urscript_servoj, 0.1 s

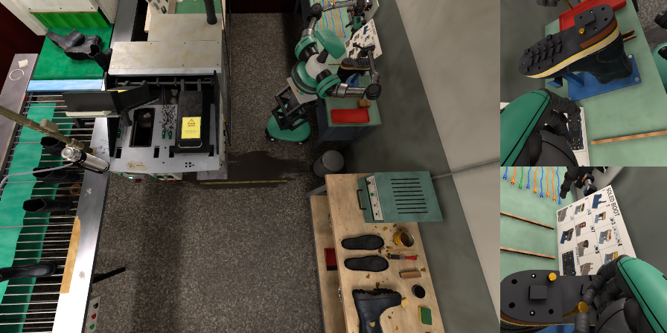R joints 133 48 -93 122 100 -67 38, 411 -36 1127, 0 0 -100, 77 64 0, 3, tips 17 34 106, 18 58 108, 7 44 65, -10 42 58, -22 41 53. L joints 126 53 -96 84 124 -94 -53, 492 241 1126, -1 24 -97, -2 97 24, 71, tips 15 12 123, 15 -104 124, 6 -43 74, -10 -40 66, -21 -39 59. Torso joints 228. Base. Camera -930 -908 2448, 11 25 -96, 93 -38 1
servoj([2.3143, 0.8420, -1.6222, 2.1218, 1.7387, -1.1748, 0.6626]) # right
rq_move(248) # right
set_thumb([0.017, 0.034, 0.106]) # right
set_index([0.018, 0.058, 0.108]) # right
set_middle([0.007, 0.044, 0.065]) # right
set_ring([-0.010, 0.042, 0.058]) # right
set_little([-0.022, 0.041, 0.053]) # right
servoj([2.1988, 0.9265, -1.6828, 1.4643, 2.1721, -1.6440, -0.9265]) # left
rq_move(67) # left
set_thumb([0.015, 0.012, 0.123]) # left
set_index([0.015, -0.104, 0.124]) # left
set_middle([0.006, -0.043, 0.074]) # left
set_ring([-0.010, -0.040, 0.066]) # left
set_little([-0.021, -0.039, 0.059]) # left
set_torso([0.228])
set_base([0.000, 0.000, 0.0000])

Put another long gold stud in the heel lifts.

servoj([2.3030, 0.8163, -1.6350, 2.1437, 1.7046, -1.1489, 0.7134]) # right
rq_move(255) # right
set_thumb([0.018, 0.035, 0.105]) # right
set_index([0.019, 0.056, 0.106]) # right
set_middle([0.007, 0.044, 0.067]) # right
set_ring([-0.010, 0.042, 0.059]) # right
set_little([-0.021, 0.041, 0.053]) # right
servoj([2.1985, 0.9251, -1.6830, 1.4641, 2.1721, -1.6432, -0.9255]) # left
set_index([0.016, -0.105, 0.124]) # left
set_little([-0.021, -0.040, 0.059]) # left
set_base([0.000, 0.000, 0.0001])
